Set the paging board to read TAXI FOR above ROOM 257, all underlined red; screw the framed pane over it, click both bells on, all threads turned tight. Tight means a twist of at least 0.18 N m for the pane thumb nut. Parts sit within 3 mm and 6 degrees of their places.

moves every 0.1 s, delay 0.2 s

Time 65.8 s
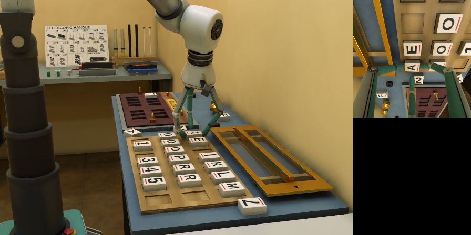C517 R512587498494595530406484530041t500471699i524516699m481511698e461469420

R495467513
R491462525501500500500
R486469541
R481481553502500500500i495492499
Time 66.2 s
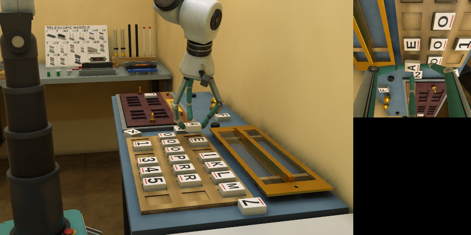C517 R511580500494595530406484530039t500471699i524516699m482510698e459467419

R479492561
R478497563502500501500
R477499564502500501500e527513523
R478499564503500500500
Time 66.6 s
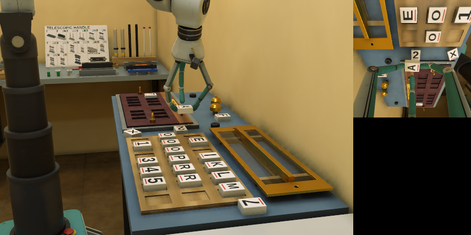C517 R505574517494595532406484530039t500471699i524516700m482510698e463468422

R478499564503500500500
R478499564
R477499564502500500500
R477499564502500500500
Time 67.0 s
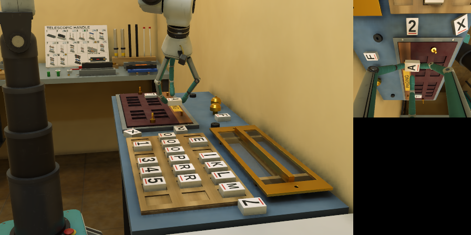C517 R498574538493594534406482530039t500471699i524516700m482510698e472474431

R477499564503500500500e525520540
R478499563503500500500
R478499563
R478499563502500500500
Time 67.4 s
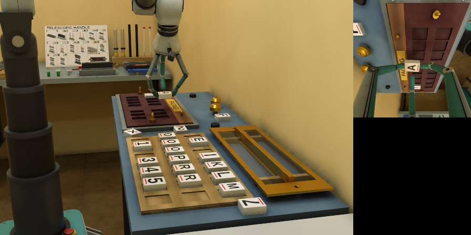C517 R490574560493593536406482529039t500471699i524516700m482510698e482482445

R477499564502500500500
R478501562503500500500
R481510553
R486520539i495492498
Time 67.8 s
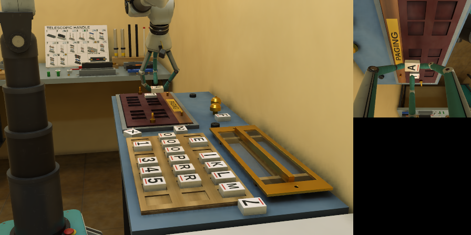C517 R483574581493592538406481529039t500471699i524516700m482510698e489489462

R491524522501500500500
R495522510
R498514503
hold
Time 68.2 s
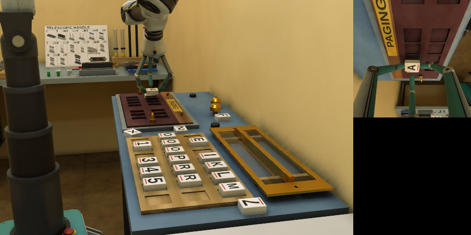C517 R478581594492591540406480528039t500471699i525515700m482510698e491497475

hold
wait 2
R499500498500498500500
R499501496500497500500
R499501496500497500500
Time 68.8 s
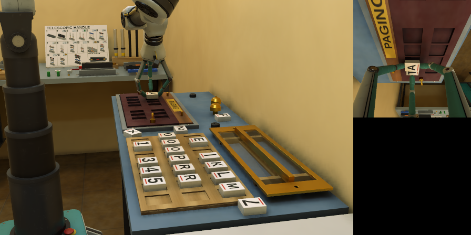C517 R478583594492591540406480528039t500471699i525515700m482510698e490499476

hold
R499501499
R499502500
R499504499
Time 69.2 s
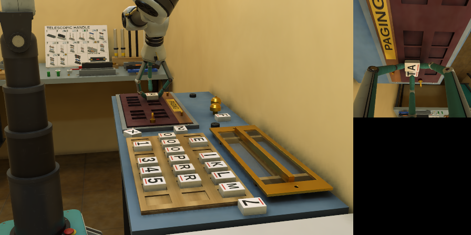C517 R478584593491591540405480525039t500471699i525515700m482510698e490498475

R499504500
hold
hold
R499500499499500500500
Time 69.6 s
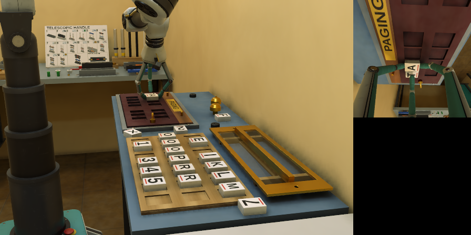C517 R478585593491591540405479525039t500471699i524515700m482510698e490499474

hold
hold
hold
R499500500t500502500i498496499
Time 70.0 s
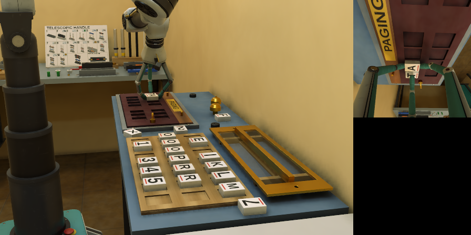C517 R478585592491591540405480525039t500471699i524516700m482510698e490499475

Rt500501500i500500501
Rt500499500i501500500m499501500
Rt500498500i502500500m498501500
Rt500497500i502500499m497502500
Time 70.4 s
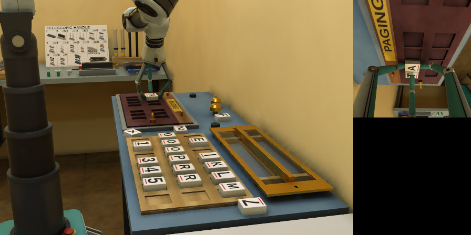C517 R478585592491591540405480525040t500471699i524517700m482510698e490499475

Rt500496500i503500500m497502500
Rt500492500i506501500m491505501
Rt500491500i506501500m491505501
Rt500491501i506501500
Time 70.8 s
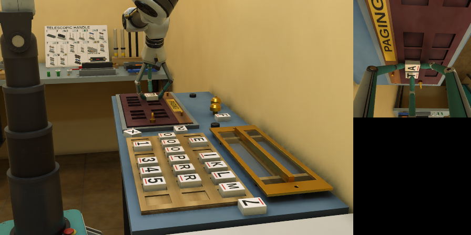C517 R478585592491591540405480525045t500469699i526517699m479513698e490499475

Ri505500500
Rt500494501
Rt500498501i502500500
R499495500t500505500i493495499m507496499
R499485500t500514498i482489496m518490496
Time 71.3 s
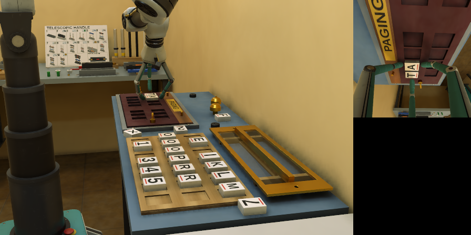C517 R478585592491591540405480525058t500464699i531518699m471517699e490499475

R498480500t500522494i473484492m525485492e501494494
R498483501t500495501i507504502m491505502e493509493
Ri517509504e484525492
Re477536493
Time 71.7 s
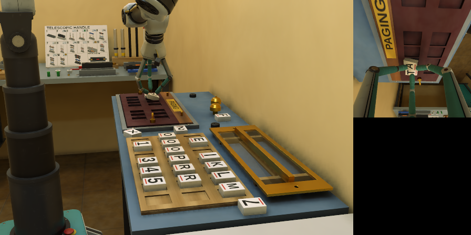C517 R478581592491591539405480525016t500482695i512507694m491505694e490497474

Ri506503501e474539494
Ri499500500e472539496
Ri499499500e470540499
Re469539501
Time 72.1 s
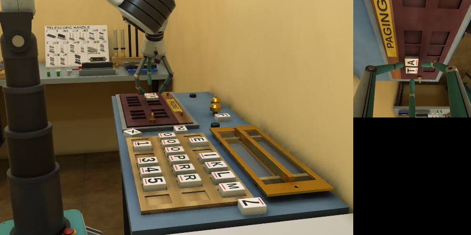C517 R478580592491591540405479525058t500465700i532518700m470517700e484507473

R499500500500500499500e467539504
Re465538507
Re463537509
R499499501e462536513
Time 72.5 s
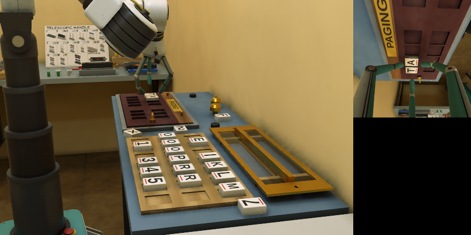C517 R478580592491591540405479525057t500465700i531517700m470517700e474520473

Re461535516
Re459534520
R499497495499502500500t500502500i498499500m502499500e460529516
R497491480499507500500t500507498i491495498m509495498e467518497
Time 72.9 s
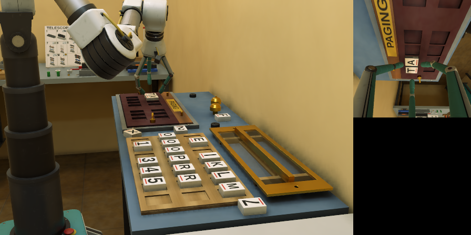C517 R478580592491591540405480525057t500465700i531517700m470517700e461533477

R495486462498512499500t500501500i499500500m501500500e473508475
R494487446498516499500i501501500e473500455
R493492437498519499500m496502501e469496446
R493497434497520500500e466492442
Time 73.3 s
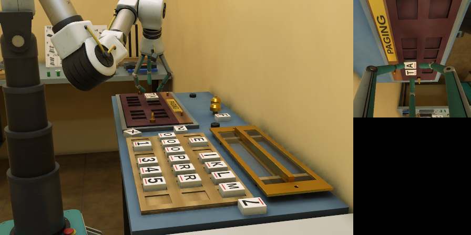C517 R478577585494592539408480533049t500468699i527515699m474515699e449540478

R492499433497520500500e464488442
R493499434497520500500e462483443
R493499439497519500500e464481447
R494498454498515500500e473483460
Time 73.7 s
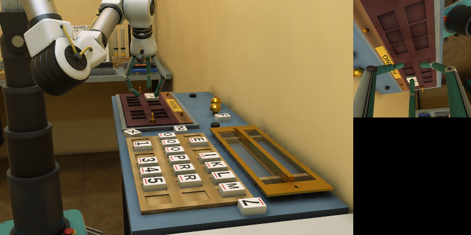C517 R477576562503593538418481554053t500467700i529516699m472516699e439539459

R496498470498510500500e480489475
R497499482499506500500e479498490
R499498486499505500500e470510505
R500497489500504499500e449530533
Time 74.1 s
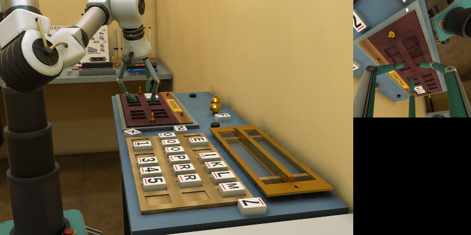C517 R476576546509593535428482567053t500467700i529516699m472516699e428533445

R498498486499505500500e429543563
R497500484499505500500e425542577
R495501481498506501500e432531580
R496501477498507500500e439522589
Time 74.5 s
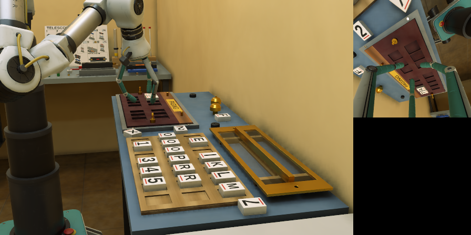C517 R476575542511593535431482571053t500467700i529516699m472516699e414541453

R496500472498509500500e446514601
R495500469497510501500e456507606
R494500467497511501500e471499602
R494500470497510501500e485494585
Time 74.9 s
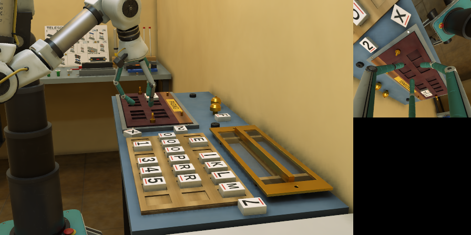C517 R476576533514593533438482576053t500467700i529516699m472516699e391551482

R496500480e495495554
hold
hold
hold
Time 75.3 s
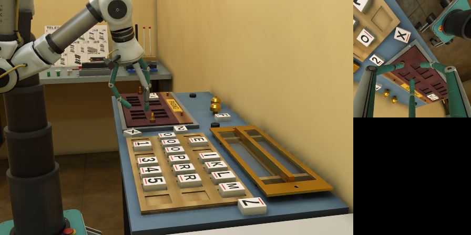C517 R475576524516594530446483582053t500467700i529516699m472516699e383550511

hold
R499499501500500500500
hold
hold
hold
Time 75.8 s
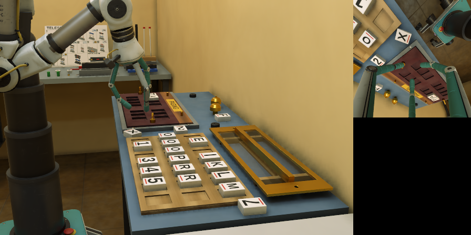C517 R475576523516594529446484583053t500467700i529516699m472516699e383550513

R499500501e498495499
Re495490498
Re492484497
Re490479497
Re489476497
